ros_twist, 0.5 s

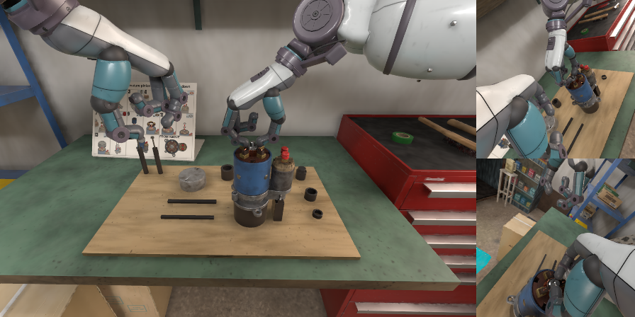R 668 -18 221, -3 0 -100, 0 100 0, 6, tips 24 38 134, 27 73 136, 9 55 85. L 565 146 296, 1 0 -100, -85 53 -1, 19, tips 24 -31 133, 25 -86 135, 9 -55 92. Base. Camera 257 2 436, 86 2 -52, 2 -100 0

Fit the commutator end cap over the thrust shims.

right_twist: {linear: {x: 0.000, y: 0.000, z: 0.000}, angular: {x: 0.00, y: 0.00, z: 0.00}}
right_gripper: {position: 0.013}
right_thumb: {thumb_x: 0.000, thumb_y: -0.004, thumb_z: -0.002}
right_index: {index_x: -0.002, index_y: 0.014, index_z: 0.000}
right_middle: {middle_x: 0.000, middle_y: 0.000, middle_z: 0.013}
left_twist: {linear: {x: 0.000, y: 0.000, z: 0.000}, angular: {x: 0.00, y: 0.00, z: 0.00}}
left_gripper: {position: 0.046}
left_thumb: {thumb_x: -0.005, thumb_y: 0.031, thumb_z: 0.038}
left_index: {index_x: -0.007, index_y: -0.027, index_z: 0.037}
left_middle: {middle_x: 0.000, middle_y: 0.000, middle_z: 0.000}
cmd_vel: {linear: {x: 0.000, y: 0.000}, angular: {z: 0.000}}
